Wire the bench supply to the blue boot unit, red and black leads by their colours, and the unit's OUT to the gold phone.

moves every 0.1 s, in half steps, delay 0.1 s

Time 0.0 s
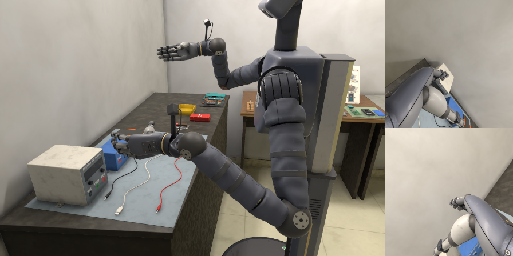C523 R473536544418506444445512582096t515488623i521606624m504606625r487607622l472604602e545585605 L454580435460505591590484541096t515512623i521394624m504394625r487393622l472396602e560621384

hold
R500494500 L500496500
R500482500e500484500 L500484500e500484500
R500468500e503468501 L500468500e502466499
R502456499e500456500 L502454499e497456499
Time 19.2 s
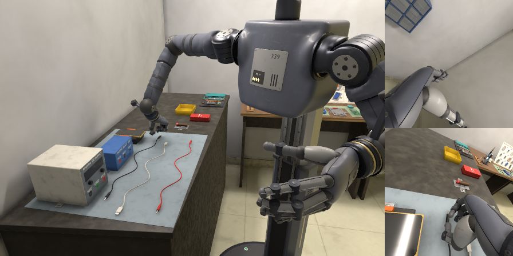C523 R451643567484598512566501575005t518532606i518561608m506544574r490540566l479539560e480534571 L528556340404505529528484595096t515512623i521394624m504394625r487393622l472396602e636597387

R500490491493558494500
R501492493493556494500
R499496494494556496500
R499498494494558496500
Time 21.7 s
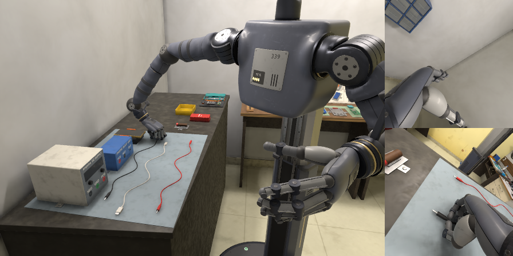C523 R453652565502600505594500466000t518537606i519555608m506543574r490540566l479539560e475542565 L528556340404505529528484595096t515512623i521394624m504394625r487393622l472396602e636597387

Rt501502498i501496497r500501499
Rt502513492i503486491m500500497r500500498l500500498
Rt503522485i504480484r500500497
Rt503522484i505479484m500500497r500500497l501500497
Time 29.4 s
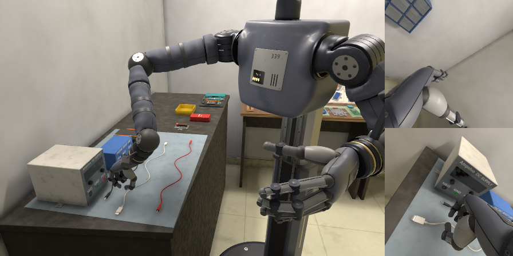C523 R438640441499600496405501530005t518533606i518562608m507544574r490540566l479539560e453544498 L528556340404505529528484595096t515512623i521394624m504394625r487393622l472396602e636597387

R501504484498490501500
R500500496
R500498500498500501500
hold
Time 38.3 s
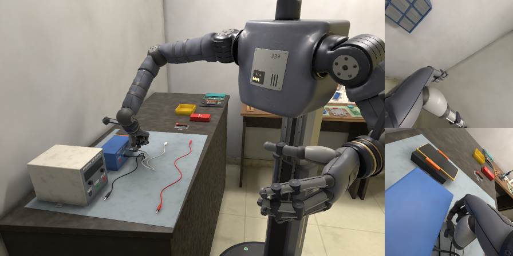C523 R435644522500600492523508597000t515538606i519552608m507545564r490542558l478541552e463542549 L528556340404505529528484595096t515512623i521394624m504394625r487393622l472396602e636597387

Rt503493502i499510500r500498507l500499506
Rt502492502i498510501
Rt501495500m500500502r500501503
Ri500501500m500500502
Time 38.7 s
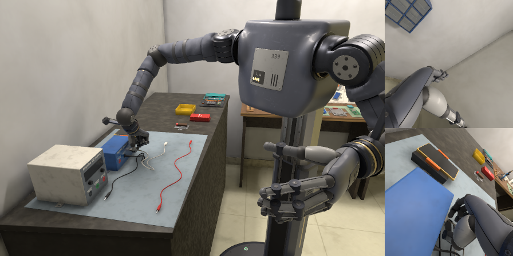C523 R435644522501600492523508597006t518532608i518563608m506544572r490540565l478539559e463542549 L528556340404505529528484595096t515512623i521394624m504394625r487393622l472396602e636597387

R502494499t500500499i500498500r500500501
R508476494t499501500
R511462481501500502500
R504464443503500505500t500501500e483488473
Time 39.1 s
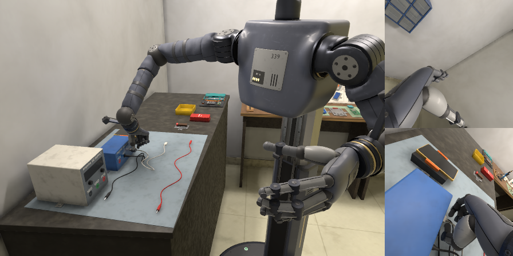C523 R436641521500600492523508597006t517531607i518562608m506543574r490540566l478539559e464541551 L528556340404505529528484595096t515512623i521394624m504394625r487393622l472396602e636597387

R494474403507500510500e467504434
R488482380508500512500e462516410
R486488372508500512500e464514400
R486492372507500514500
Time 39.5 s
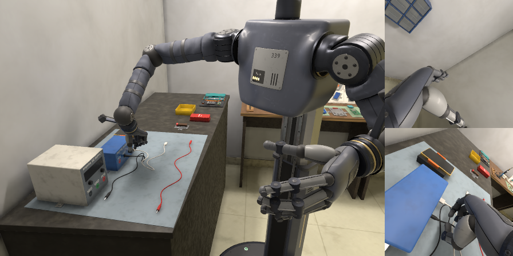C523 R435636503494600496522506597005t518532607i518562608m506543574r490540566l478539559e458542539 L528556340404505529528484595096t515512623i521394624m504394625r487393622l472396602e636596387

R487498374507500514500
R488510375506500513500
R489518377506500513500
R489520383506498513500
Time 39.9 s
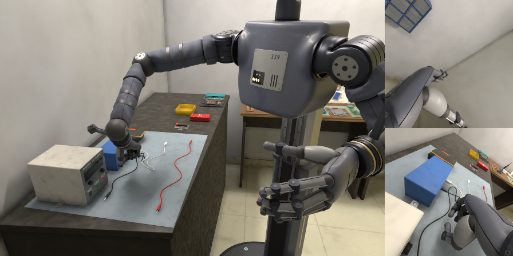C523 R431636472483599502522502597005t518532607i518562608m506543574r490540566l478539559e453548505 L528556340404505529528484595096t515512623i521394624m504394625r487393622l472396602e636597386

R491522396505498511500
R493516424502500510500
R496510453501500506500
R497504479
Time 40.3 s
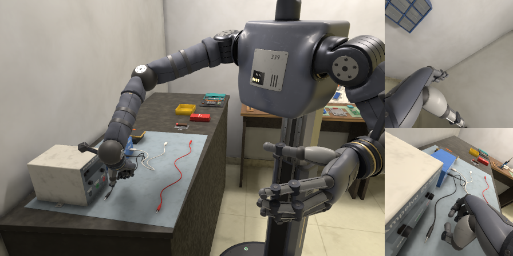C523 R429640452476597505522500598005t518532607i518562608m506543574r490540566l478539559e458554486 L528556339404505529528484595096t515512623i521394624m504394625r487393622l472396602e636597386

hold
hold
R498500501501500502500
hold
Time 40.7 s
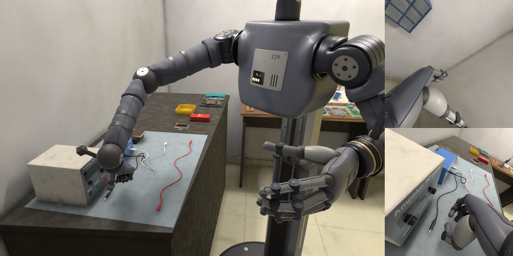C523 R428640450475597505522500598005t518532607i518562608m506543574r490540566l478539559e459554485 L528556340404505529528484595096t515512623i521394624m504394625r487393622l472396602e636597386

hold
R485508505
R467516509
R458524509
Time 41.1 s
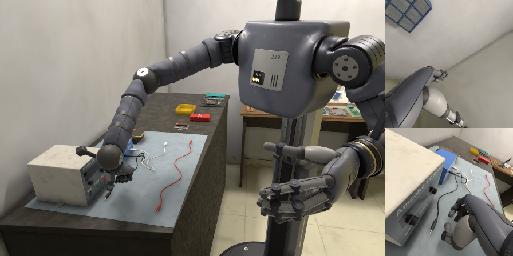C523 R426642451475597506522500598005t518532607i518562608m506543574r490540566l478539559e459556484 L528556340404505529528484595096t515512623i521394624m504394625r487393622l472396602e636597386

R457528507
R471528505
R488526503
R496524502
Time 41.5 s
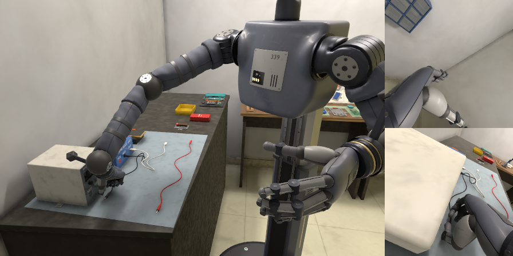C523 R419648452475597506522500598005t518532607i518562608m506543574r490540566l478539559e463560479 L528556340404505529528484595096t515512623i521394624m504394625r487393622l472396602e636597386

R498522501
R500514500
R504504498
R514500498
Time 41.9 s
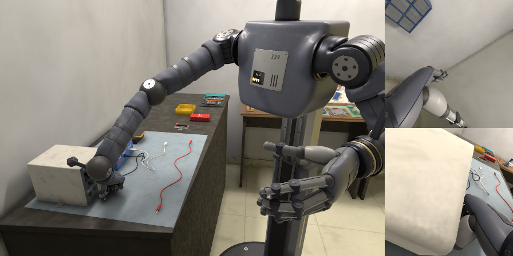C523 R418651452475597506522500598005t518532607i518562608m506543574r490540566l478539559e465563477 L528556340404505529528484595096t515512623i521394624m504394625r487393622l472396602e636597386

R524500495
R531500494
R534502493
R532504494t497499501
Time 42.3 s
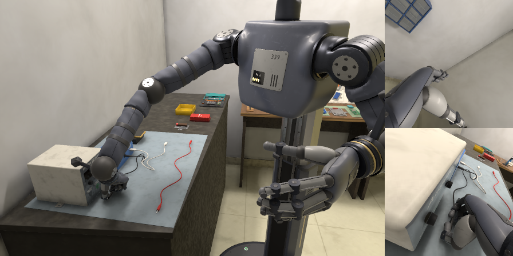C523 R423651451474596505522500598005t520533606i518562608m506543574r490540566l478539559e463561480 L528556340404505529528484595096t515512623i521394624m504394625r487393622l472396602e636597386

R529506495
R518508496
R508504498501498497500t496498502
R504484500501496497500
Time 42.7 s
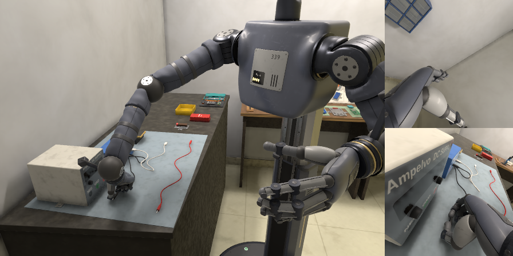C523 R427650450474596505522500598004t519534605i518562608m506543574r490540566l478539559e463561481 L528556340404505529528484595096t515512623i521394624m504394625r487393622l472396602e636597386

R503466501501492497500t495497502
R506466504501476497500t499499500
R513478505500458496500t501500500
R518484505501446493500
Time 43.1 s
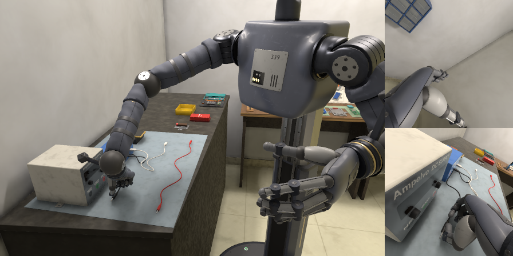C523 R429645451476597502508499600006t515531607i518562608m506543574r490540566l478539559e458555487 L528556340404505529528484595096t515512623i521394624m504394625r487393622l472396602e636597386

R518486505503444492500t502501500
R516488506503444492500
R514490507503442492500
R510492507503442492500
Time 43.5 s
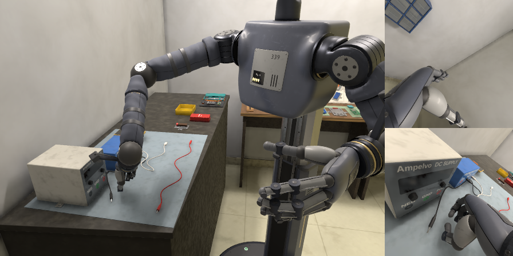C523 R433642451482598495465499594005t517532607i518562608m506543574r490540566l478539559e455548494 L528556340404505529528484595096t515512623i521394624m504394625r487393622l472396602e636597386

R503494507503444492500
R499496507504444494500
R496496506505442496500
R493498508506442495500
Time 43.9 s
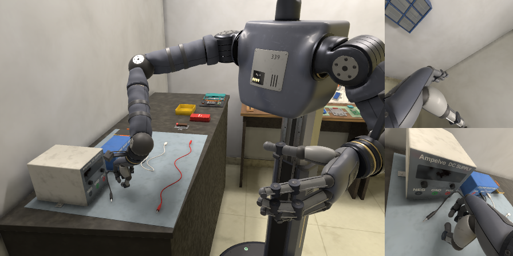C523 R434641453491599492428499570005t517532607i518562608m506543574r490540566l478539559e453543502 L528556340404505529528484595096t515512623i521394624m504394625r487393622l472396602e636597386

R492500511506444495500e496488544
R491500509505448496500e498492547
R491500509505454496500
R492500506504466498500
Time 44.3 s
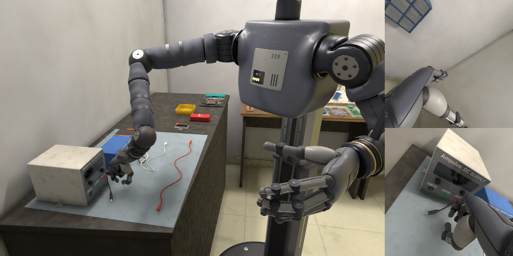C523 R432641455498600494406500535005t517532607i518562608m506543574r490540566l478539559e452540510 L528556340404505529528484595096t515512623i521394624m504394625r487393622l472396602e636597387

R495500503502478499500e500498520
hold
R500500500500498500500
hold
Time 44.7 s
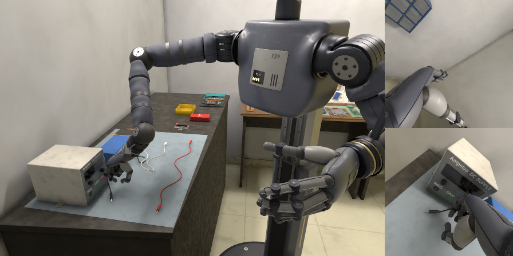C523 R431641455499600495402500521005t517532607i518562608m506543574r490540566l478539559e452540513 L528556340404505529528484595096t515512623i521394624m504394625r487393622l472396602e636597387

hold
R504500498498510501500
R507500497496522502500
R510500493496536502500
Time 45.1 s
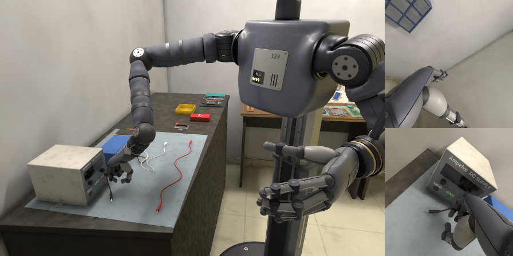C523 R432641455498600494404500528005t517532607i518562608m506543574r490540566l478539559e452541512 L528556340404505529528484595096t515512623i521394624m504394625r487393622l472396602e636597387

R513500490495546504500
R515500489495550504500
R515500489495554504500
R513498490494556505500
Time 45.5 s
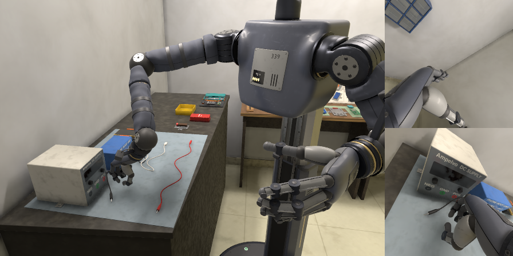C523 R435641453492599492422499562005t517532607i518562608m506543574r490540566l478539559e453546504 L528556340404505529528484595096t515512623i521394624m504394625r487393622l472396602e636597387

R510498489494556505500
R505500491495556504500
R500500491496554506500
R498500490499554507500
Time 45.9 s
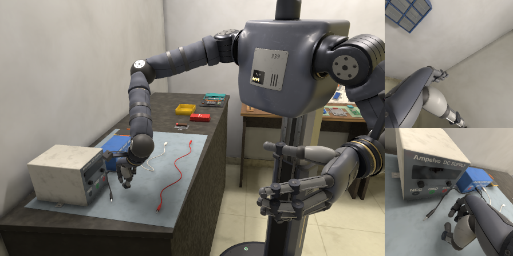C523 R436640451484599493454499589005t517532607i518562608m506543574r490540566l478539559e455551497 L528556340404505529528484595096t515512623i521394624m504394625r487393622l472396602e636597387

R493500490499556507500
R490500493496556506500
R489500494497554508500
R489500494499548507500
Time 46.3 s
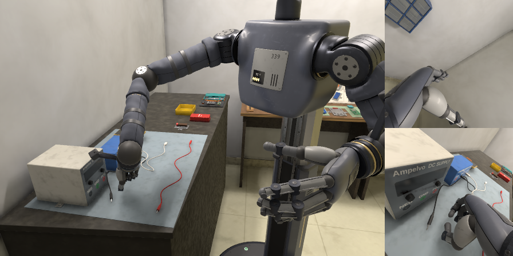C523 R433640449477597500496499600005t517532607i518562608m506543574r490540566l478539559e458555490 L528556340404505529528484595096t515512623i521394624m504394625r487393622l472396602e636597387

R489498494500542504500
R491500495499532503500
R496500495499520503500
hold
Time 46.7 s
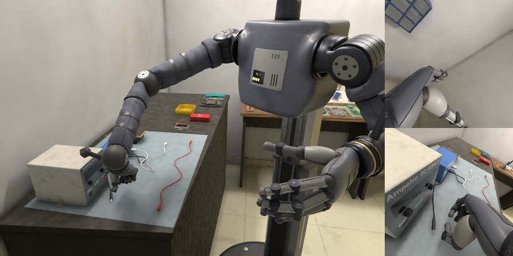C523 R432640448475597505521500598005t517532607i518562608m506543574r490540566l478539559e460558485 L528556340404505529528484595096t515512623i521394624m504394625r487393622l472396602e636597387

R498500501500502500500
R499500503
hold
R498500501
R482506504
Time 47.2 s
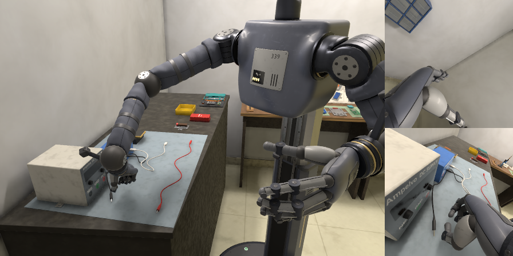C523 R431640448475597506522500598005t517532607i518562608m506543574r490540566l478539559e460558485 L528556340404505529528484595096t515512623i521394624m504394625r487393622l472396602e636597387

R466514507
R458522509499500503500
R456526510
R468526506
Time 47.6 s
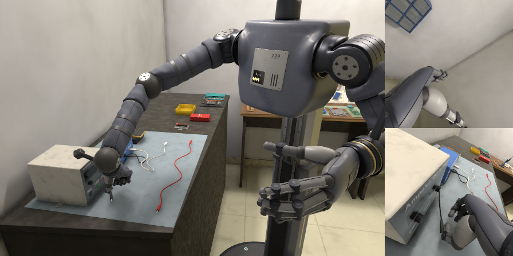C523 R424644450474597505522500598005t517532607i518562608m506543574r490540566l478539559e462560482 L528556340404505529528484595096t515512623i521394624m504394625r487393622l472396602e636597387

R484526503500498500500
R496526500
R500524500
hold
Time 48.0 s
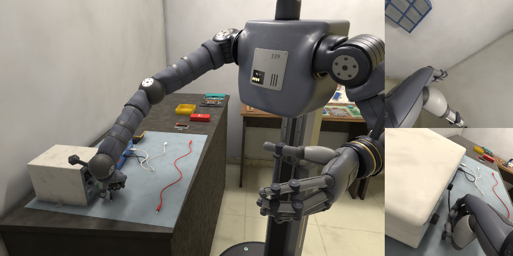C523 R421650450475597505521500598005t517532607i518562608m506543574r490540566l478539559e465564478 L528556340404505529528484595096t515512623i521394624m504394625r487393622l472396602e636597387

R502504499
R512502497
R524500495
R529500495
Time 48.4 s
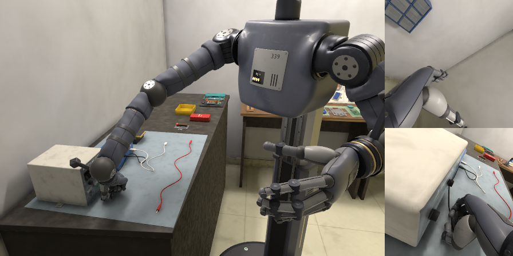C523 R422651450474597505521500598005t517532607i518562608m506543574r490540566l478539559e465564479 L528556340404505529528484595096t515512623i521394624m504394625r487393622l472396602e636597387

R529500495
R527500496
R522500496
R514500496
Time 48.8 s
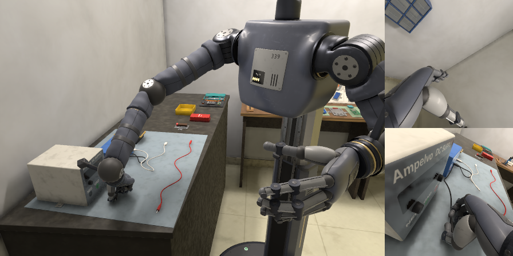C523 R428651449474596505521500598005t518532607i518562608m506543574r490540566l478539559e464564481 L528556340404505529528484595096t515512623i521394624m504394625r487393622l472396602e636597387

R504496498t500500499
R500478500500498500500
R499462503500492500500
R502466504501476497500
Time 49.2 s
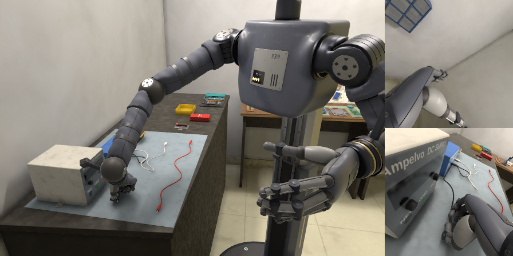C523 R429648448474596505519500598005t518533606i518562608m506543574r490540566l478539559e462561484 L528556340404505529528484595096t515512623i521394624m504394625r487393622l472396602e636597387

R509480505502458495500
R511488504502448495500
R511492504502444495500
R511492504504442494500
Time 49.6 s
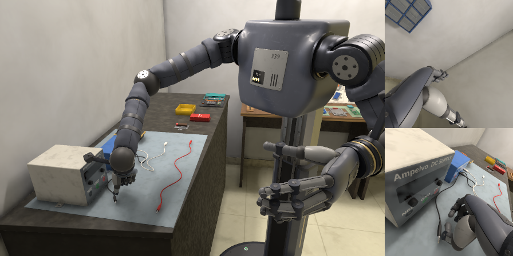C523 R431643449477597498487499599005t518532606i518562608m506543574r490540566l478539559e457555491 L528556340404505529528484595096t515512623i521394624m504394625r487393622l472396602e636597387

R511492506504442494500
R509492505502444495500
R507492506502444495500
R504494505505442496500
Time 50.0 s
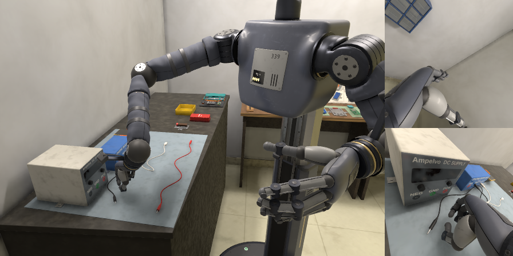C523 R434642450484598491446499584005t518532606i518562608m506543574r490540566l478539559e454550499 L528556340404505529528484595096t515512623i521394624m504394625r487393622l472396602e636597387

R500496504505442496500
R498496505505444496500
R494496507505444497500
R493498508505444497500
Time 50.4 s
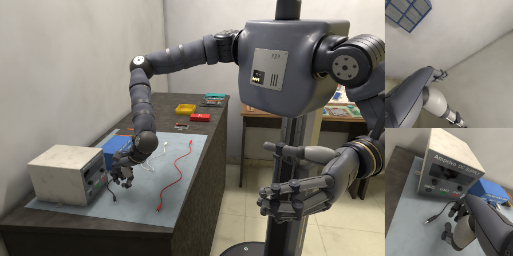C523 R434641451492599489415498552005t518532606i518562608m506543574r490540566l478539559e453545506 L528556340404505529528484595096t515512623i521394624m504394625r487393622l472396602e636597387

R492498506505444497500
R490498507505442497500
R490500507505444497500e501486548
R490500507506448499500e504498551
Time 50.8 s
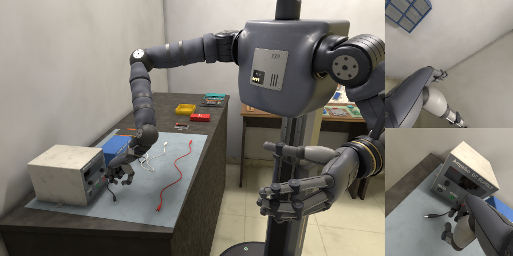C523 R432641452498600492401499511005t518532606i518562608m506543574r490540566l478539559e452540516 L528556340404505529528484595096t515512623i521394624m504394625r487393622l472396602e636597387

R490500507504454500500e506504546
R493500503502466499500e505502535
R496498502502478499500e505504524
hold
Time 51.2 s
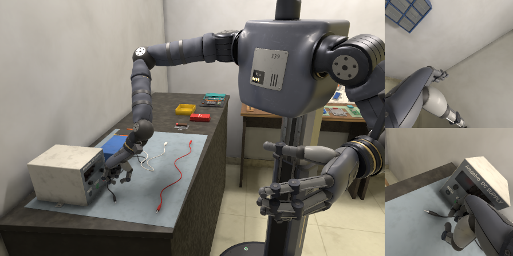C523 R431641453501600494402499480005t518532606i518562608m506543574r490540566l478539559e453541523 L528556340404505529528484595096t515512623i521394624m504394625r487393622l472396602e636597387

R498500501500498500500
hold
hold
R491514491505494502500
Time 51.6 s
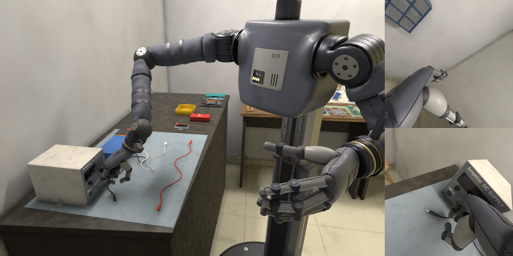C523 R430640454501600495403499477005t518532606i518562608m506543574r490540566l478539559e453541524 L528556340404505529528484595096t515512623i521394624m504394625r487393622l472396602e636597387

R484530481512486503500
R483538477515484504500
R484538479515486504500
R490534487
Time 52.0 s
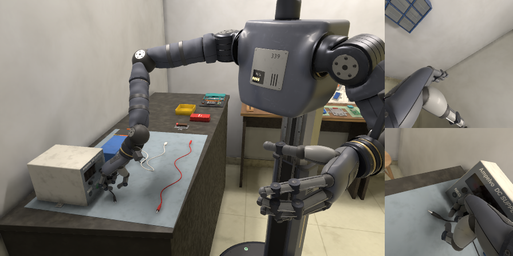C523 R427647450499600504405500468005t518532606i518562608m506543574r490540566l478539559e453544514 L528556340404505529528484595096t515512623i521394624m504394625r487393622l472396602e636597387

R496526497503498501500t500504501i501495500
R501514502
Rt500504500i501495499
Ri500495500
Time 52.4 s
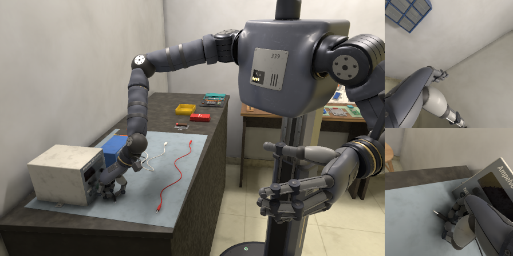C523 R426652449498600506406500466000t518536607i519558608m506543574r490540566l478539559e453547512 L528556340404505529528484595096t515512623i521394624m504394625r487393622l472396602e636597387

Ri500495500
Rt500501500i500495500
Rt500498500i500499500
Rt501507495i502492494m500500499r500500498l501500499
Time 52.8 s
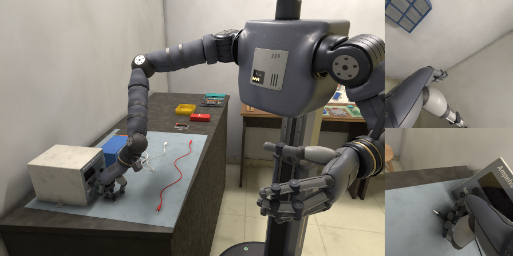C523 R426651449498600506406500466000t518537606i519554608m506543574r490540566l478539559e453546512 L528556340404505529528484595096t515512623i521394624m504394625r487393622l472396602e636597387

Rt502517489i503485488m500500497r500500497l501500497
Rt503524484i505479483
R500496500t503522486i504480485m500500497r500500497
R500478500t503519488i504482487m500500497r500500497l501500498e500494518
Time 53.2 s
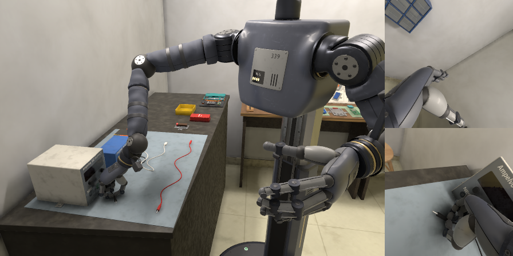C523 R426652449498600506406500466000t518539605i520553607m506544571r490540563l479539557e453546512 L528556340404505529528484595096t515512623i521394624m504394625r487393622l472396602e636597387

R500462500500502500500t502517490i503483489m500500497l501501498e500492529
R505460496498514496500t502515491i503485490m500500497r500500497l500500498
R510468493497528493500t502512493i503488492m500500497r500501498l500501498
R514476487495542489500t501510495i502490494
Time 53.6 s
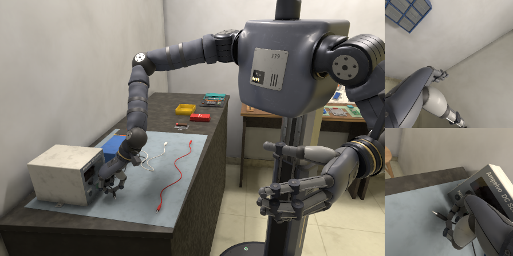C523 R427644449500600505404501473000t518538606i519552608m506544567r490540560l479540554e453544515 L528556340404505529528484595096t515512623i521394624m504394625r487393622l472396602e636597387

R517482485496552486500t501507496i501493496m500501500r500502500l500501500
R518484487496558486500t501504498i501495498m500500502r500501501l500500502
R520484486496558486500i501495497m500500503r500500502l500499502
R521486488493558486500t501505498i501494497
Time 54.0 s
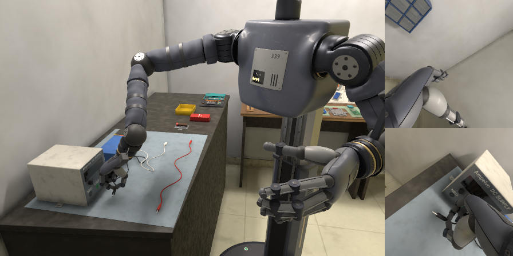C523 R431640446511599499401511513000t518538606i519552608m506544567r490541560l478541554e453546510 L528556340404505529528484595096t515512623i521394624m504394625r487393622l472396602e636597387

R521488488491558486500t501506497m500500502
R521492488492556488500t501507497i502493496
R520494486492556488500
R521498488489558492500t501508496i501492495
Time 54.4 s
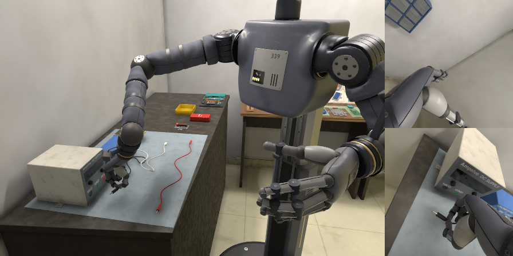C523 R436638442517598487418522552000t518538607i521552609m506544569r490541561l478540555e453548506 L528556340404505529528484595096t515512623i521394624m504394625r487393622l472396602e636597387

R521500488488558493500t501509495i500491494m500500499
R524504489488556493500
R524508489489556494500t501510494i502490493
R524512489487558495500t502511494r500501499e505514496
